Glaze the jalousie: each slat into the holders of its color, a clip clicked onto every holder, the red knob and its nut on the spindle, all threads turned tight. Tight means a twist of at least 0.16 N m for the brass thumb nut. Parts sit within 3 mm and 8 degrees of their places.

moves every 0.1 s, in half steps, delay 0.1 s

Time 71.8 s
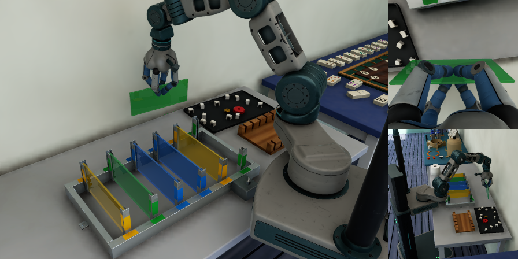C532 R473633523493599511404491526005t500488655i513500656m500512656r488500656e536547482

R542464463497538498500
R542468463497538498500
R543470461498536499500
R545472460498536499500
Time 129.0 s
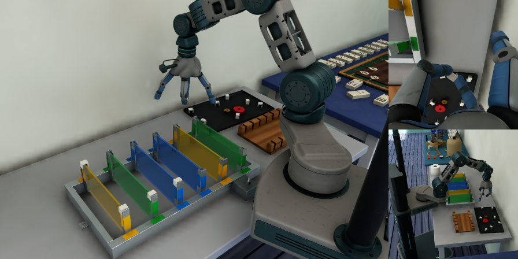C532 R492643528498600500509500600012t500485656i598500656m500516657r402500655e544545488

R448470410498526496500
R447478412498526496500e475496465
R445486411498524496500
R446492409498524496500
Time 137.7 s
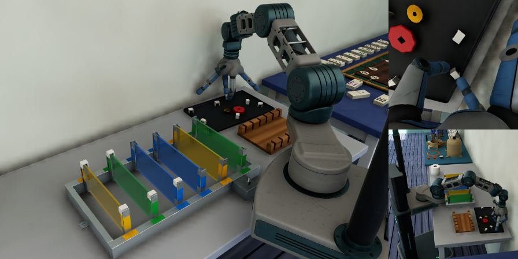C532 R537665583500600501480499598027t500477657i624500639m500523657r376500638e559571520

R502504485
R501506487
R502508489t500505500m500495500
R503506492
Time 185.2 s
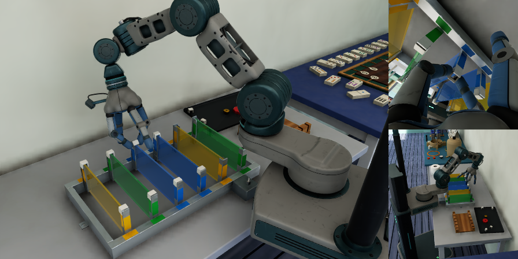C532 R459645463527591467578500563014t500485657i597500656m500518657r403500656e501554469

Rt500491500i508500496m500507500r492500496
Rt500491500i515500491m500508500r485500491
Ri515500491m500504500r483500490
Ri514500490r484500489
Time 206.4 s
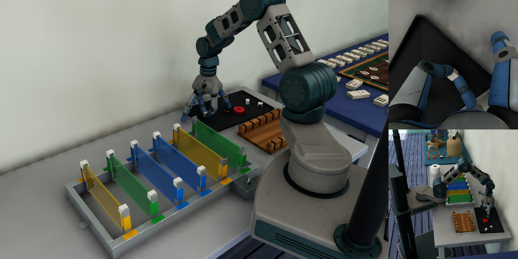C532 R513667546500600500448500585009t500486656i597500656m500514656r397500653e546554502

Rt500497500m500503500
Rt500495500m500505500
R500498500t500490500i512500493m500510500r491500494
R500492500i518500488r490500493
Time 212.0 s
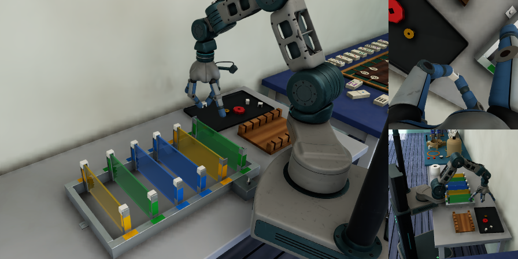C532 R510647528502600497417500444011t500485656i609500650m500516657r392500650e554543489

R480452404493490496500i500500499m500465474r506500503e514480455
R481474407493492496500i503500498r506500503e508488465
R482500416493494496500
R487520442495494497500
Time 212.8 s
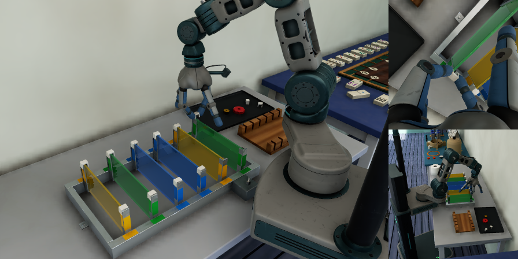C532 R504641500507599491423500436011t500486656i608500651m500516657r401500655e553538477

hold
hold
R499504502
R501506503i501500499m500464473r502500501
R501510503
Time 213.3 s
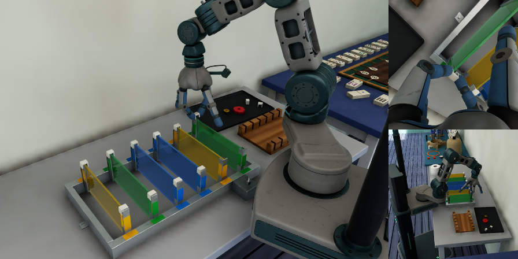C532 R504642500507599491423500436011t500486656i608500651m500516657r401500655e553539477

R502510501501500498500
R500510500i497500502
R500512500i495500503
R500512500
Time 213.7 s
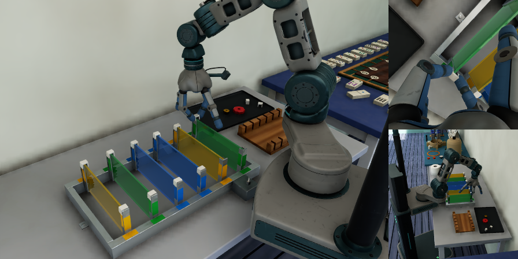C532 R504644500508599491423500436011t500486656i609500650m500516657r403500656e552539478

R500512500
R500512500
R500514500i498500501
Rt500523486m500463472
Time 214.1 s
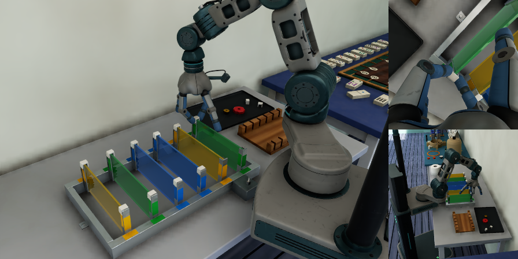C532 R504646500507599492423500436011t500485656i604500653m500516656r403500656e551539478

R499500502t500524485m500462471
Rt500525484i498500501m500462470
hold
hold
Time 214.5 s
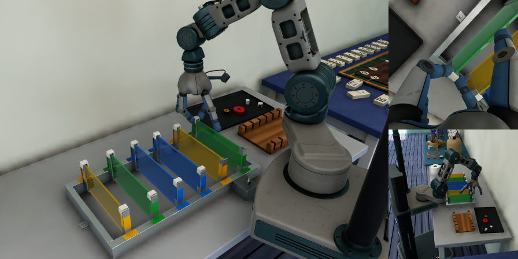C532 R504646500508599491423500436011t500485656i602500654m500515656r403500656e551540478

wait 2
R502502501t500520488i499500500m500468477
R503502502499502502500t500508496m500487493
Rt500499500i501500500m500501500
R502498504t500497500i501500500m500503500
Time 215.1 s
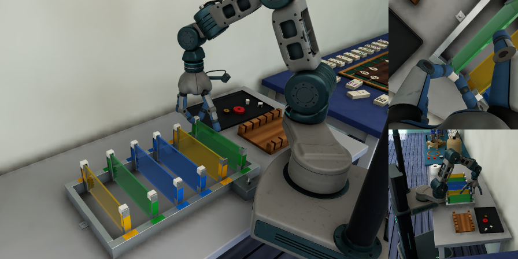C532 R504646500507599491423499437013t500485656i600500654m500517656r403500656e552539478

R502478501t500495500m500504500
R500458500t500497500i505500497m500501499r494500497
R500458500t500495501i508500495m500504500r490500495
R498470499501498498500t500495501i514500490r485500491
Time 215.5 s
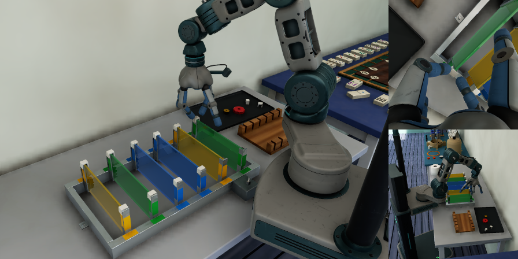C532 R504640500506599491422499437021t500481656i604500653m500520656r400500655e554538477

R498476499t500495501i515500489m500504501r485500491
R498478499i513500490r486500490
R498484499i509500493r488500491
Rm500501500r492500493
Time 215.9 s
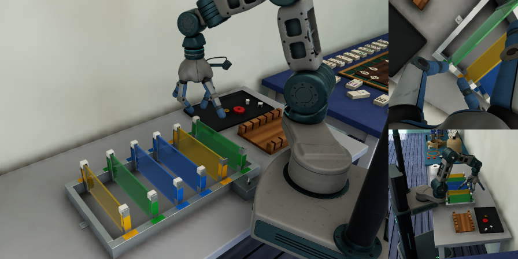C532 R504635500507599492423500436030t500475657i620500642m500524657r383500644e556537476

R500500500i503500497
Rm500501500r497500497
B500500501
B497500509
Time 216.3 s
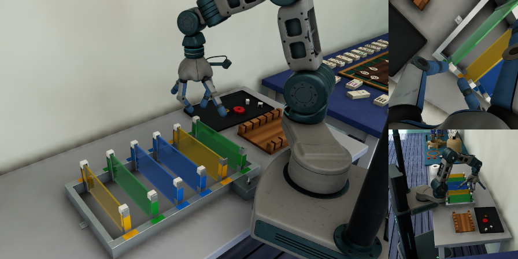C532 R504634500507599491423500436031t500475657i623500638m500525657r377500639e556537475

B492500524
R499500497 B488500542
B484499555
B481499563
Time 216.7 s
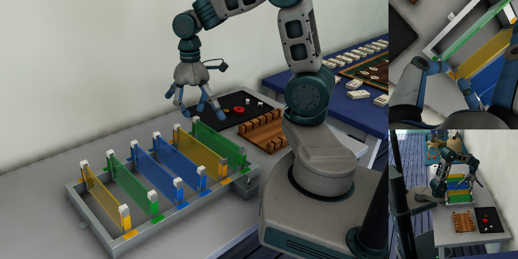C532 R500635490508599492429500430031t500475657i624500638m500525657r376500638e555537472

R499498497 B480499566
R501498498 B480499564
B482499559
B485499548
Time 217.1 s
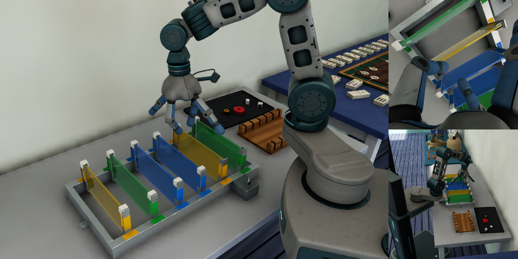C532 R495635467510599494444500417031t500475657i624500638m500525657r376500638e552537460

B490499534
B495500516
R500502504 B498500498
B496500481
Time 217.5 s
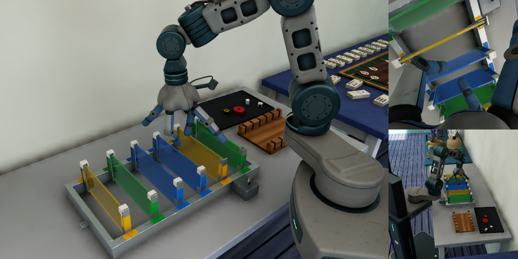C532 R494635457510599495452500412031t500475657i624500638m500525657r376500638e552537453

B492500464
R503498502 B489500450
B487500440
B486501434
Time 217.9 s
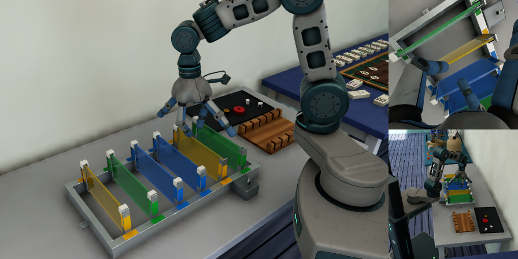C532 R505635469509599494442500419031t500475657i624500638m500525657r376500638e559537458

B485501433
B486501436
R500500500 B487501444
B490500455
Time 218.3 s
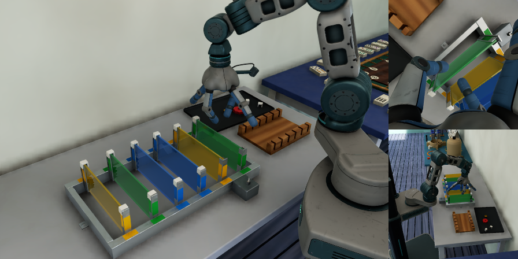C532 R525635487508599492427500432031t500475657i624500638m500525657r376500638e576537465

B493500471
R497500498 B497500487
hold
hold
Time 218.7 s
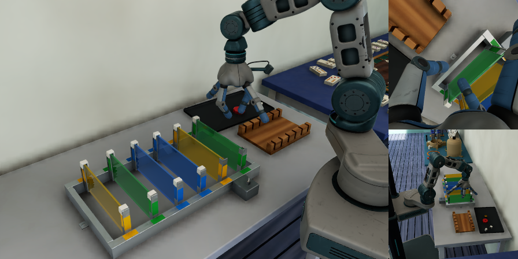C532 R534635493507599491422500438031t500475657i624500638m500525657r376500638e585537467

hold
hold
hold
R503494514500496500500
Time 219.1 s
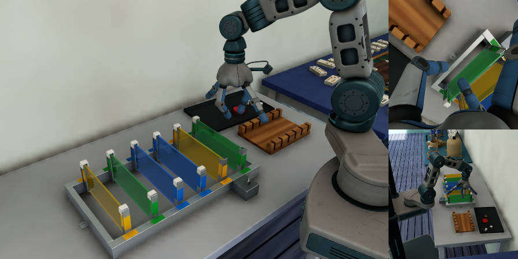C532 R533635493507599491422500438031t500475657i624500638m500525657r376500638e585537467

R509488531502490501500m500499500
R518496561502482501500t500503499i499500502m500494498r501500501
R525508587503476502500t500499500i501500500m500499500r500500499
R527522603502472504500t500504499i498500502m500494498r501500501
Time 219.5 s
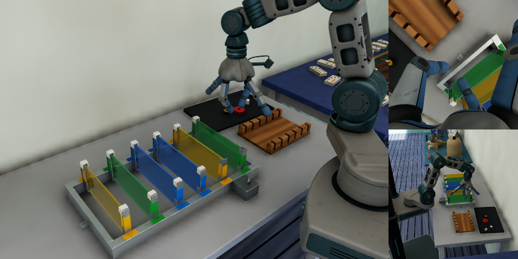C532 R536634502507599493428500430027t500476657i624500638m500523657r376500639e585538469

R528528605502472504500t500498501i500500499m500502501r499500499
R530532606503470502500t500503499i499500501m500496498r501500501
R529534608505470503500t500499501i501500499m500503501r500500499
R529534608504470505500
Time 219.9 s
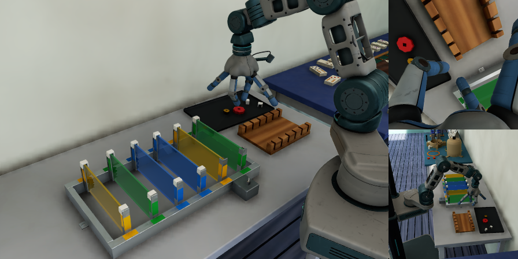C532 R542640524507600495445500416025t500477657i623500639m500521656r377500639e584543479

R529532608504470505500r499500499
R531532607504470505500
R530532606504472505500r500500501
R529532608504472505500r500500501
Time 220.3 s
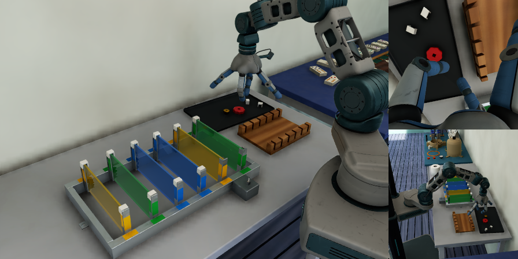C532 R549647547504600498465499406028t500476658i624500638m500524657r376500638e583551492

R529534608504470505500
R527542603502470504500
R523546590502474504500
R514542563503480502500
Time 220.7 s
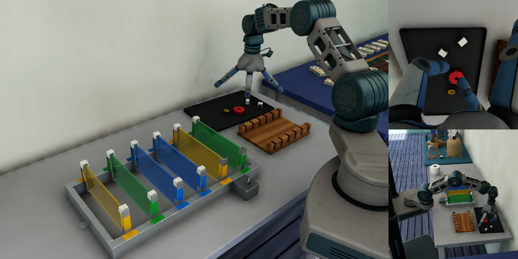C532 R555655569501600499485499401029t500476658i624500638m500524657r376500638e583565506

R508532536503486502500
R502518515
hold
hold
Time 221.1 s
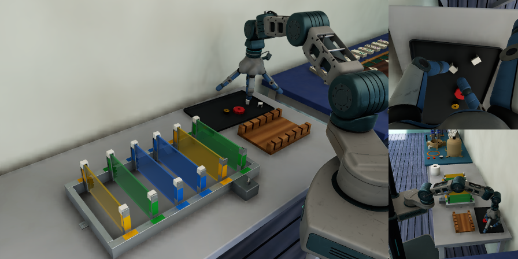C532 R557660576500600500494500400029t500476658i624500638m500524657r376500638e583574512

hold
R499506497500498500500
R499514497500496500500
R499522497500496500500
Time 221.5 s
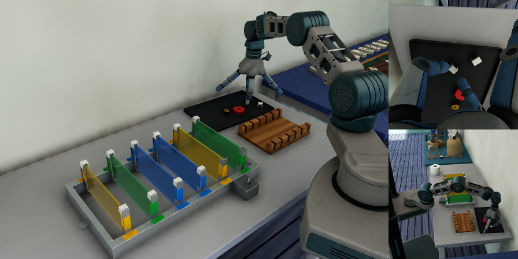C532 R557661576500600500495500400029t500476658i624500638m500524657r376500638e583574512

R498524499t500505500m500495500e502512501
R498524499m500490500e503516502
R500518500t500505500m500494500
R502510501t500505500m500496500
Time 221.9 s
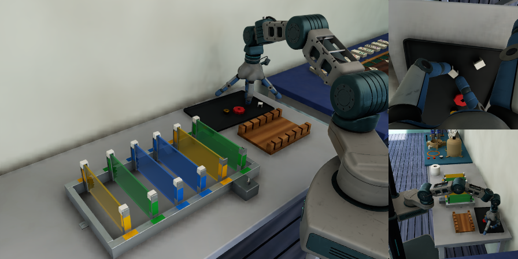C532 R557666575500600500496500400019t500480658i624500638m500518657r376500638e583577512

Rt500501500
Rt500510494i498500501m500484491r501500501
R500498500t500519488i495500504m500469480r505500504
R500484500t500522486i493500506m500465475r507500506
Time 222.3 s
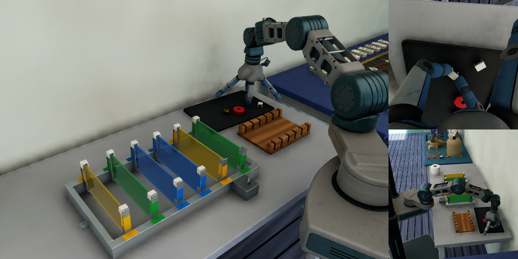C532 R557667575500600500496500400013t500484657i623500639m500516657r377500639e583578513

R498468496t500522486i493500505m500465474r507500506
R496456481500504500500t500523485i493500505m500463472r507500505
R491452461500510500500i493500505m500463471r507500505
R484452435501514503500t500523485i493500505m500462470r507500505
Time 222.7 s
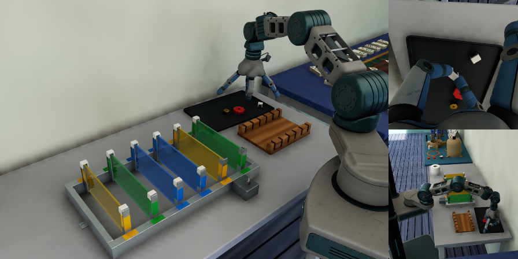C532 R556660573500600500494500400011t500485655i614500645m500515656r385500646e584573511

R479454413501518503500i493500505r507500505
R476462400499518502500i493500504m500461469r507500505
R472470395499518502500i493500504r506500504
R471476392498518503500i492500504r503500502
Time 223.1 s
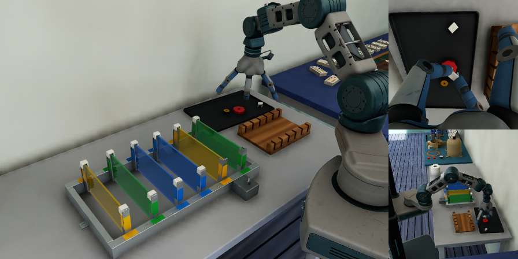C532 R551651555498600502481501402011t500485655i606500651m500515656r393500652e586557499

R473478393498520503500r500500499
R473478393499520502500i494500503r499500499
R471478392499520502500r501500500e514464438
R471478392499518502500r505500502
